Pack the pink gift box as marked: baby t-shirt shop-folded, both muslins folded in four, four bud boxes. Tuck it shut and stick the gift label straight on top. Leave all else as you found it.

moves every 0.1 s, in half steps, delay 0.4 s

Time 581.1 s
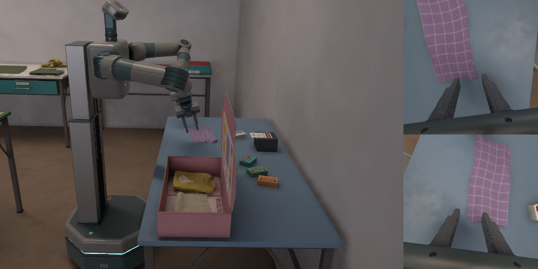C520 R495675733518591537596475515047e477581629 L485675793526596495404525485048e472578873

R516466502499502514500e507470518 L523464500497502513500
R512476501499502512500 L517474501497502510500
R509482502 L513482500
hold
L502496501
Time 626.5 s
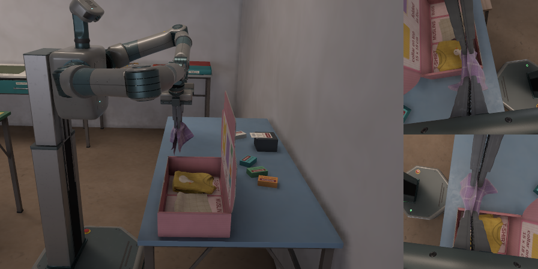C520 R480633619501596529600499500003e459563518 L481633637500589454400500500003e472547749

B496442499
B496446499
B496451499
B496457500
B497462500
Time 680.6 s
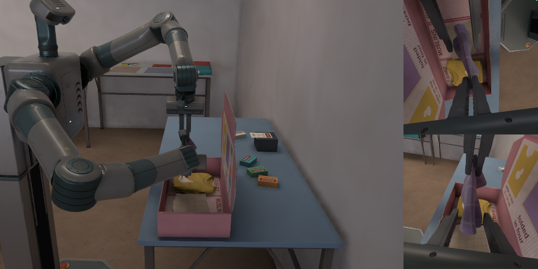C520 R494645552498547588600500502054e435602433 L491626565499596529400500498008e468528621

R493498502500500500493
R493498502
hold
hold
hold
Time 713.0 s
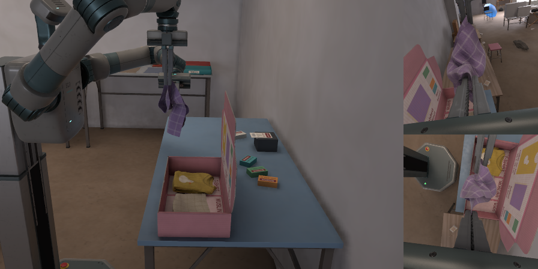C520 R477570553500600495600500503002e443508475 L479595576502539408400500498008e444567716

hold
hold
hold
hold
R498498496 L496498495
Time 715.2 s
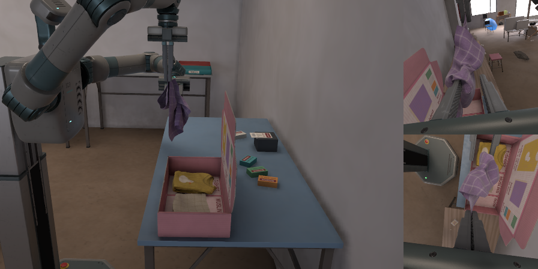C520 R477568554500599490600500503002e444505482 L478596584502527404400500498040e435580724

L491522554490500500500
L492516539
L495512526496500499500
L496506512
hold
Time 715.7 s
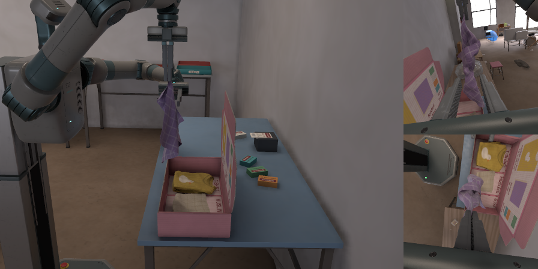C520 R477568554500599490600500503002e444505482 L476601599502517402400500497040e421591731

hold
hold
hold
hold
hold
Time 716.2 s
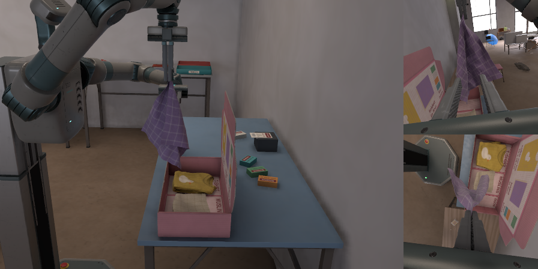C520 R477568554500599490600500503002e444505481 L475603605503514401400500497040e415594733

hold
hold
hold
hold
hold
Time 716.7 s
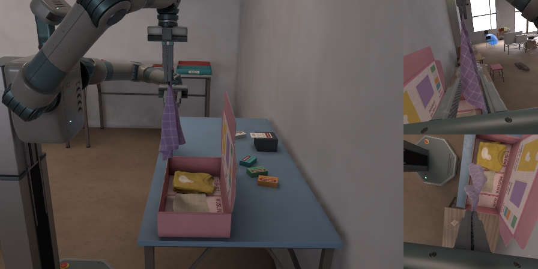C520 R477568554500599490600500503002e444505482 L475603605503514401400500497040e415594733

hold
hold
hold
hold
hold
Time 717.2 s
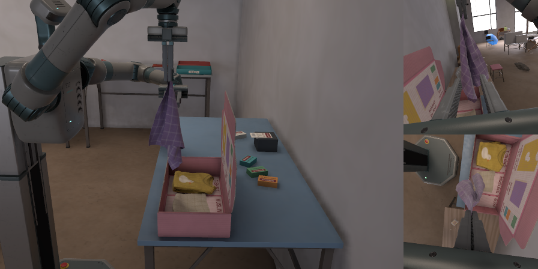C520 R477568554500599490600500503002e444505482 L475603605503514401400500497040e415594733

hold
hold
hold
hold
B500503500
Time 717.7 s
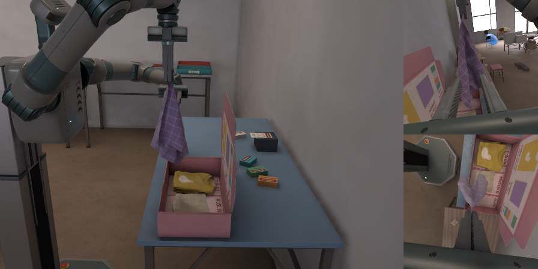C520 R477568554500599490600500503002e444505482 L475603605503514401400500497040e415594733

B500509500
L497498500 B501516500
B501522500
B501528501
B502534501
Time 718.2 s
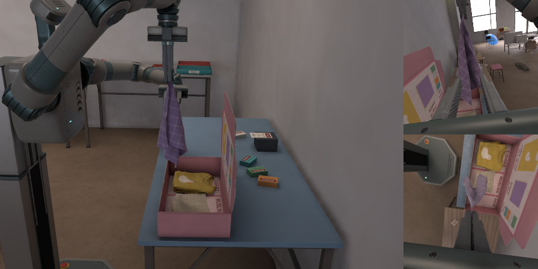C520 R477568554500599490600500503002e444505482 L475603605503514401400500497040e415594734

B502540501
B502545500
B502549501
B503553501
B503558501
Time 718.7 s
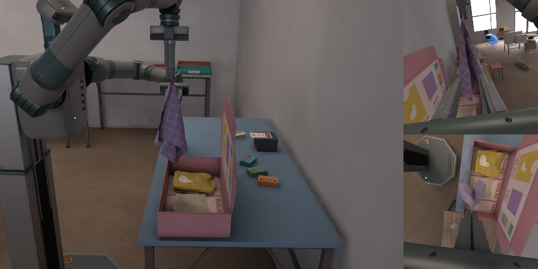C520 R477568567500600490600500503002e445505495 L476603618503514401400500497040e416594747

B503562501
B503564501
B503566501
B503569501
B503570501
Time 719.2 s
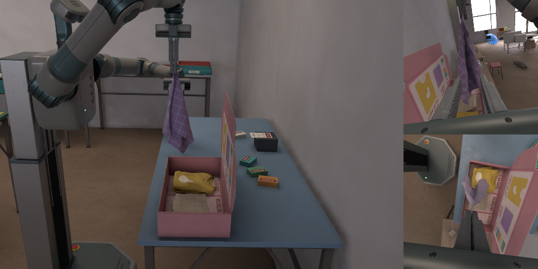C520 R479568594500600490600500503002e446505522 L477603645503514401400500497040e417594774

B503570501
B503570501
B504570501
B504569501
R498500496 B503568502
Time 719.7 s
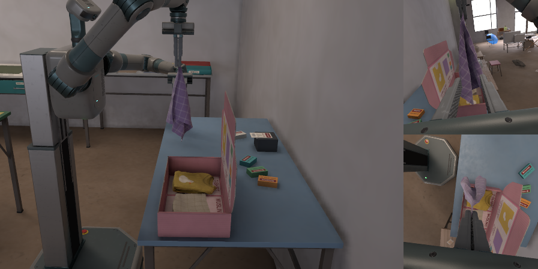C520 R481568631500599490600500504002e448505559 L479603682503514401400500497040e418594810

B503565502
B503562501
B503559501
B502556501
B502551501
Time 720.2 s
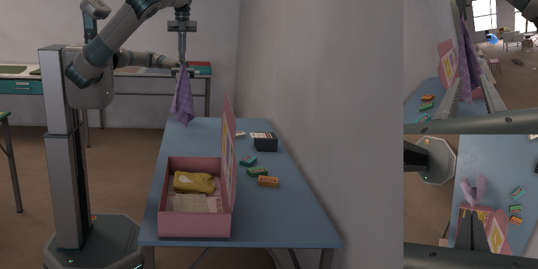C520 R483568669500599490600500504002e451505597 L481604720504514401400500496040e419594848

B502546500
B502541500
B502535501
B502529501
B501523500
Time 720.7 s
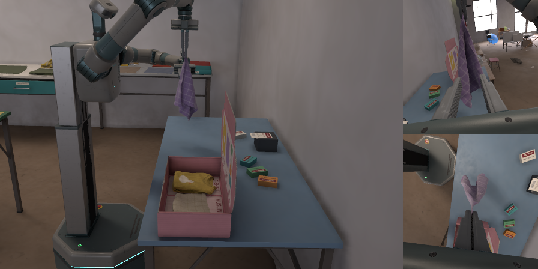C520 R484568701500599490600500504002e452505628 L482603752504514401400500496040e420594879

B501518500
B500511500
B500505500
hold
hold
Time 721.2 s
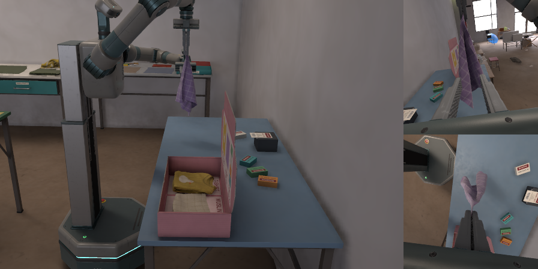C520 R485568719500599490600500505002e453505646 L483604770504514401400500496040e421594897

hold
hold
hold
hold
hold
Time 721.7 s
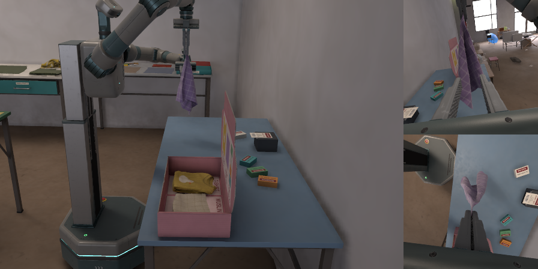C520 R485568721501599490600500505002e453505649 L483603773504514401400500496040e421594900

hold
hold
hold
hold
hold
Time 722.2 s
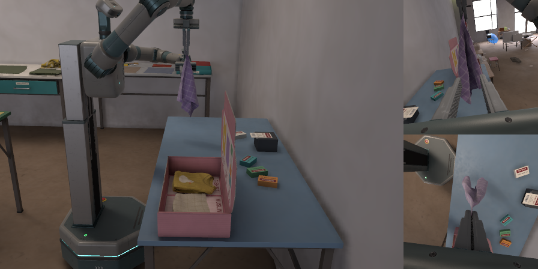C520 R485568722501599490600500505002e453505649 L483603773504514401400500496040e420594901

hold
hold
hold
hold
hold
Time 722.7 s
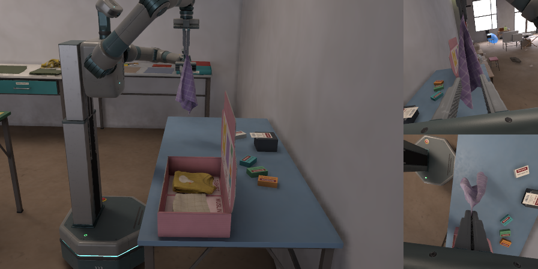C520 R485568722501599490600500505002e453505649 L483603773504514401400500496040e420594901

hold
hold
hold
hold
hold
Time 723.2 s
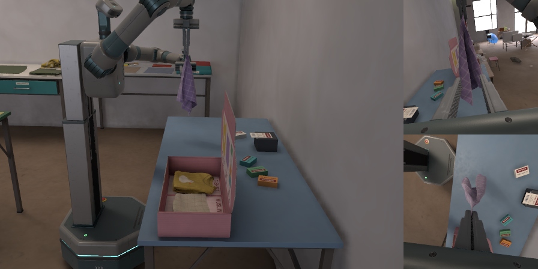C520 R485568722501599490600500505002e453505649 L483603773504514401400500496040e420594901

hold
hold
hold
hold
hold
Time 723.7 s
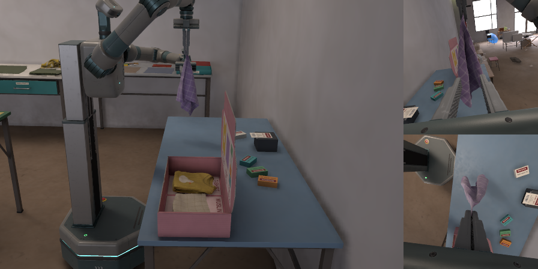C520 R485568722501599490600500505002e453505649 L483603773504514401400500496040e420594901

hold
hold
hold
hold
hold
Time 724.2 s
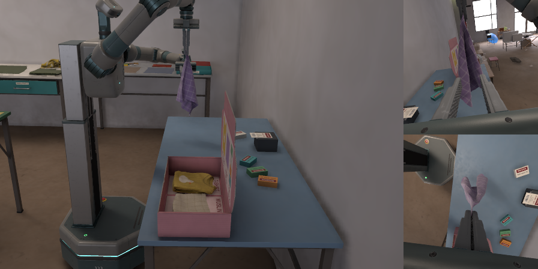C520 R485568722501599490600500505002e453505649 L483603773504514401400500496040e420594901

hold
hold
hold
hold
hold
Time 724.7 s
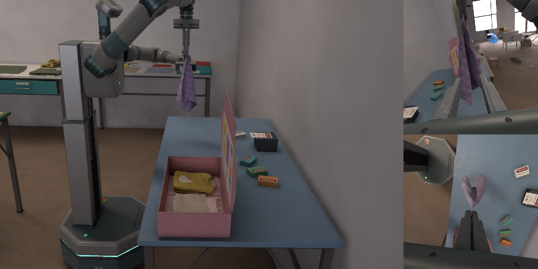C520 R485568722501599490600500505002e453505649 L483603773504514401400500496040e420594901

hold
hold
hold
hold
hold
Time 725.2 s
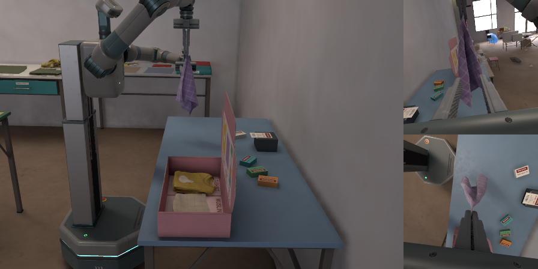C520 R485568722501599490600500505002e453505649 L483603773504514401400500496040e420594901

hold
hold
hold
hold
hold
hold
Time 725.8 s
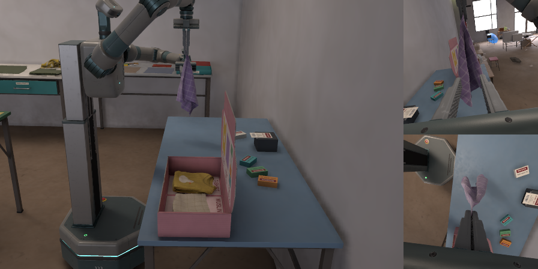C520 R485568722501599490600500505002e453505649 L483603773504514401400500496040e420594901

hold
hold
hold
hold
hold
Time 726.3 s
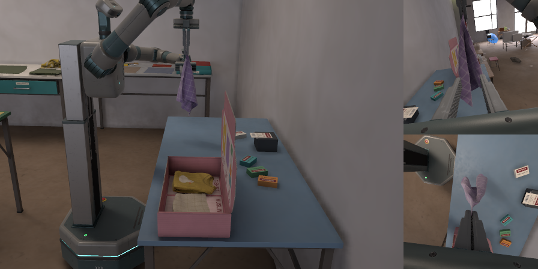C520 R485568722501599490600500505002e453505649 L483603773504514401400500496040e420594901

R497500498500496500500 L497500500
R497500500500492500500 L496502502
R498502503500484500500 L495506506500502500500
R498504506500476500500 L495512509500504500500
R497508508500468500500 L496516515
R495510509500462500500 L495520516500504500500
R497510510500458500500 L497520518500504500500
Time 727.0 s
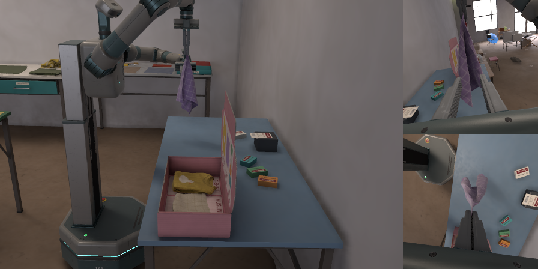C520 R485569722501599490600500507002e454506649 L483604773504514401400500496040e420594901

R497508510500456500500 L495520516498506499497
R497510510500456500500e516516502 L495520516498506499500
R497510510500456500500e515516504 L493522515498506499500
R497510510502456501500e515516504 L495522516500506500500
R497510510502456501500 L493522515
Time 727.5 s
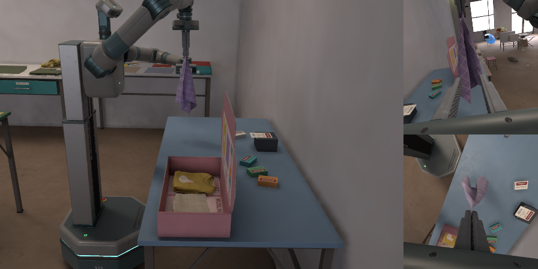C520 R485570724503599490595500531002e456508650 L482608777502514401400500498040e418595901

R499510512500456500500 L495522514500506500500
R499510512501458498500 L496520512
R497510513500458500500 L495520509500506500500
R496510512500456500500 L495522509
R497508510500456500500 L497522508499506502500
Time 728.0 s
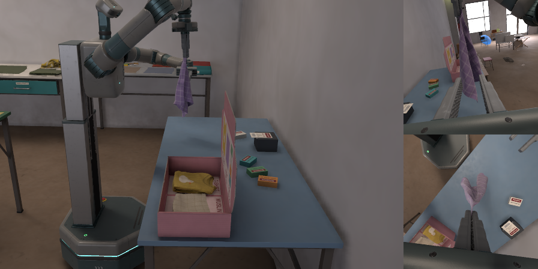C520 R485573727506600492580500559002e459511650 L481612781498513401400500502037e417597901

R497508510500456500500 L497522508
R497510510500456500500e516518502 L496520505500506500500
R497510510500456500500 L496520505500506500500
R496510512500456500500 L496520505
R499510512500458500500 L496522505500506500500
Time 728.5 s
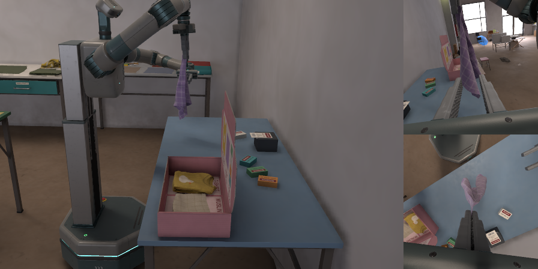C520 R485575730508599494558500581002e463515651 L481617783494512401400500506037e417599901

R499510512500458500500 L496522505
R497510510502456501500 L495522504498506499500
R497510510502456501500 L498522503
R497508510500456500500 L496520502500506500500
R497508510500456500500e514520505 L496520502500506500500
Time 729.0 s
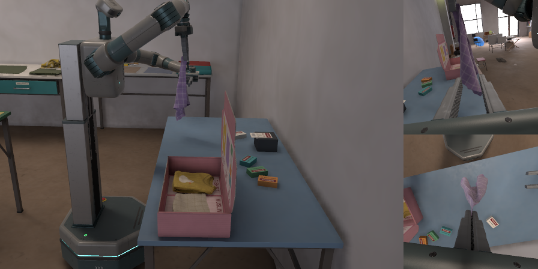C520 R485577733510599497531500595002e466519651 L481622785490512401400500510037e418601900

R496510512500456500500e512518507 L498520503500506500500
R497510513500456500500 L496522502500506500500
R497510513501458498500 L496522502
R497510510501458498500 L497522500500504500500
R497510510500458500500 L496522499500506500500
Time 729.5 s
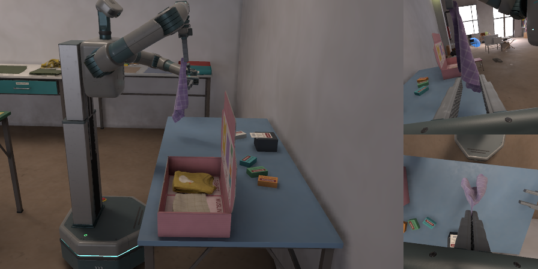C520 R485580735510600500499500600002e469524651 L481627786486511402401500514037e420604899

R497510510500456500500 L496520499
R499510512500456500500 L497522498500506500500
R499510512500456500500 L496522495498506499500e516510489
R496510512500456500500 L496522492498506499500
R497508510500456500500 L497520490
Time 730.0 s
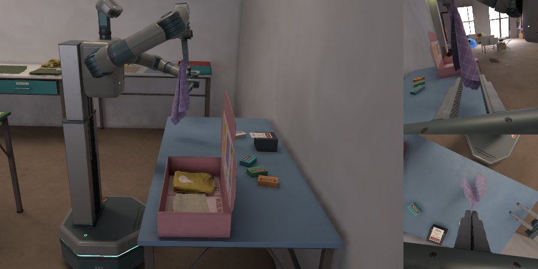C520 R485582738509600503469500595002e471528652 L480632786483511402402500517037e421606897

R497510510500456500500e512522507 L497520488500504500500
R497508510500456500500e511520506 L498522483500506500500
R496508512500458500500 L499522482
R496510512500458500500 L499522479500506500500
R499510512500458500500 L499522479500506500500
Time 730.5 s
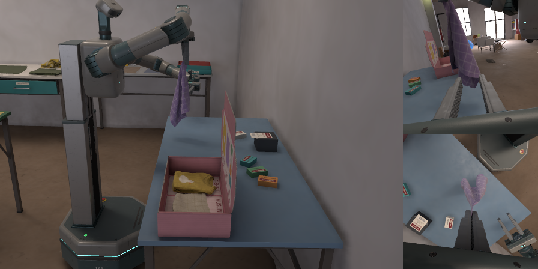C520 R485584741508600506441500581002e475533654 L480636786479510403402500521037e424609895

R499510512500456500500 L498522476
R497510510500456500500 L500522474500504500500
R497510510500456500500 L499522472500504500500
R497510510500458500500 L499522472500506500500
R497508510500460500500 L499520472500506500500
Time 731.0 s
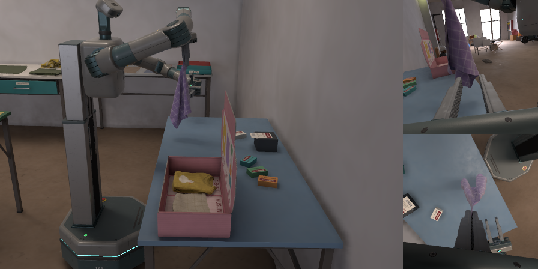C520 R485587744506600508419500559002e477537656 L480641782475509404403500525037e427612892

R498506509501464498500e508516509 L500518474
R498504506501472498500 L500512480
R496504505500482500500 L498508486500502500500
R496502502500490500500
hold
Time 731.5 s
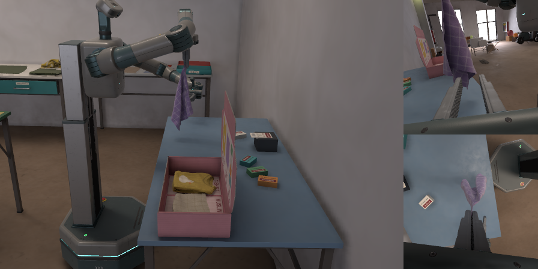C520 R485589747503600509405500532002e479542658 L481646777471509405404500529037e432617888

hold
hold
hold
hold
R496498495
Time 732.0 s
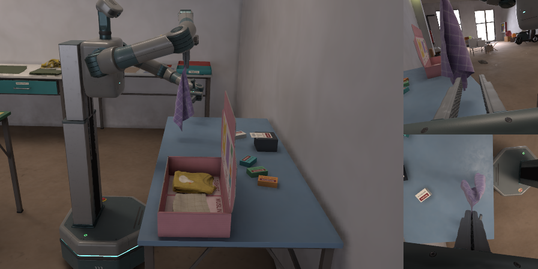C520 R485590748502600509402500522002e480544659 L481648775470509405405500530037e433618886

hold
hold
hold
hold
hold
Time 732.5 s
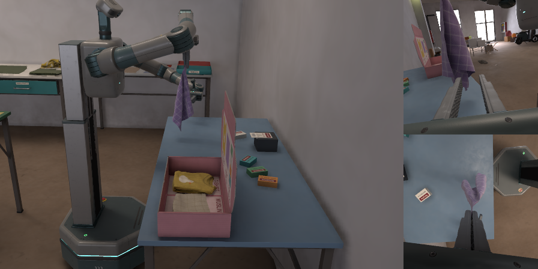C520 R485590748502600510402500522002e480544659 L481648775470509405405500530037e433618886

hold
hold
hold
hold
hold
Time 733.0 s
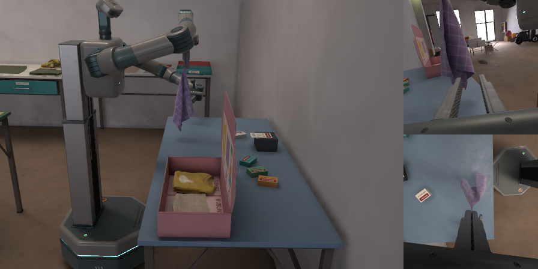C520 R485590747502600509402500522002e480544659 L481648775470509405405500530037e433618886

hold
hold
hold
hold
hold
hold
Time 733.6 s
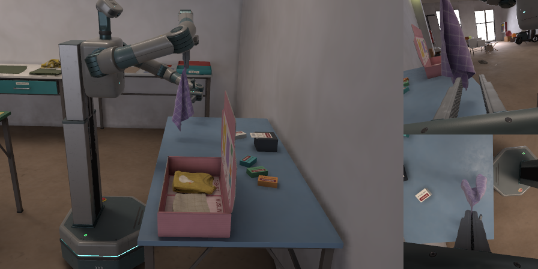C520 R485590747502600509402500522002e480544659 L481648775470509405405500530037e433618886

hold
hold
hold
hold
hold
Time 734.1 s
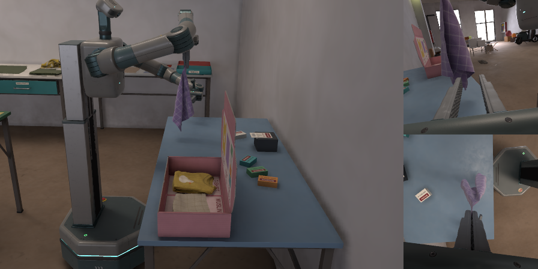C520 R485590747502600509402500522002e480544659 L481648775470509405405500530037e433618886

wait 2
R497498498500502500500 L500498497
R497498498500506500500 L501498496500498500500
R497498498500512500500 L502498494500496500500
R497498498500518500500 L505498494500496500497
R497498498500524500500 L508498493500494500500
R498498499500530500500 L509498492500492500500
R500498497502532501500 L509498492500492500500
R500498497501534498500 L511498493500492500500
R498498496501534498500 L511498493500492500500
